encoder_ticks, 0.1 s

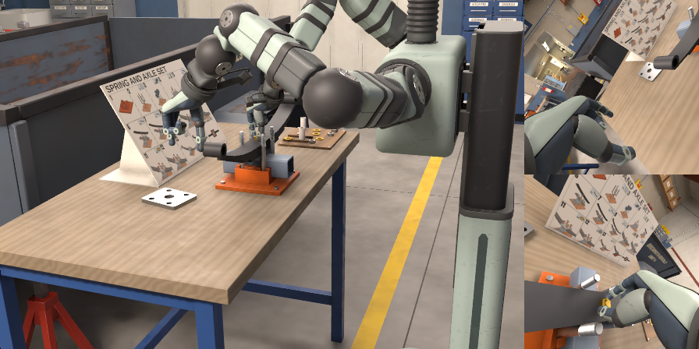R joints 138 -12 48 110 64 -12 57, 464 -59 928, 2 -2 -100, 76 -64 3, 5, tips 12 27 104, 13 51 105, 6 38 53, -8 36 47. L joints 159 80 52 113 77 -10 -71, 437 378 1041, 1 0 -100, -97 26 -1, 39, tips 12 -4 104, 12 -75 106, 5 -36 62, -8 -33 55. Torso joints 680. Base. Camera -121 1406 1388, 34 -88 -34, -93 -35 -3
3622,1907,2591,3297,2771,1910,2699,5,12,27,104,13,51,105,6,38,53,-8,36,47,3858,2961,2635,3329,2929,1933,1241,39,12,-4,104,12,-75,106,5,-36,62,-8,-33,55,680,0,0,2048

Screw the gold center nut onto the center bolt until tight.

3624,1909,2591,3298,2770,1910,2692,0,13,33,103,14,46,104,6,38,52,-8,37,47,3858,2961,2635,3329,2929,1933,1241,39,12,-4,104,12,-75,106,5,-36,63,-8,-33,55,680,0,0,2048
